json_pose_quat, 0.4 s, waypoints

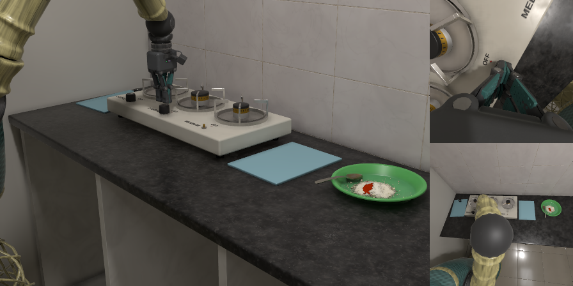R 665 -165 125, -1 0 -100, -99 -11 1, 0. Base. Camera -346 -1612 597, 61 72 -34, 76 -65 -2
{"arm": {"position": [0.665, -0.165, 0.125], "rotation": [0.002, 0.746, -0.666, -0.003], "gripper": 0.000}, "base": [0.000, 0.000, 0.000]}

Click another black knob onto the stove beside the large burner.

{"arm": {"position": [0.665, -0.166, 0.109]}}
